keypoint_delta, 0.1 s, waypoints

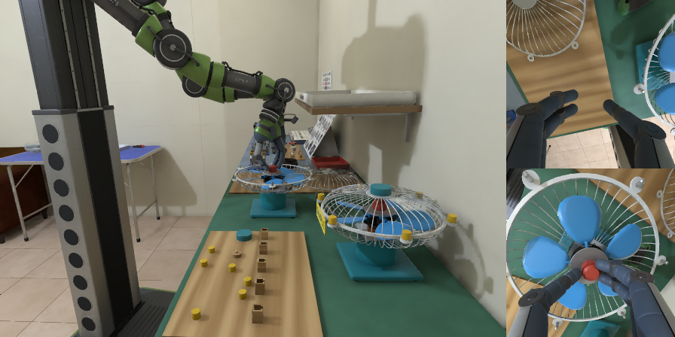R 54 245 972, 12 99 6, 86 -14 49, 21, tips 0 -21 145, 12 16 147, -12 19 147. L 87 234 1193, -1 100 0, -41 -1 -91, 36, tips 0 27 146, 12 -26 146, -12 -26 147. Base. Camera 407, -1 25 97, 100 3 0

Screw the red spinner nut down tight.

R501500496497501498495500515t500497500i500502500m500502500 L499500499499501496503501504t500500499i500501500m500500500 B500500500
